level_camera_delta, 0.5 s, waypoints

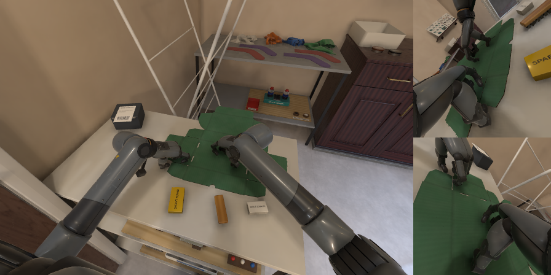R 72 578 465, -1 100 2, -63 -2 78, 43, tips 16 3 110, 27 81 113, 6 44 75, -13 40 66. L -122 581 443, 7 98 18, -91 14 -40, 25, tips 16 -17 108, 27 -75 109, 6 -44 75, -13 -40 67. Base. Head 17 45. Camera 1384, 0 70 71, 100 0 0

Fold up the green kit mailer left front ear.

R503514498499502499501t500500500i500503502m500500500r500500500 L509481499503500492499t502499500i500500500m500500499r500500499 B500500500
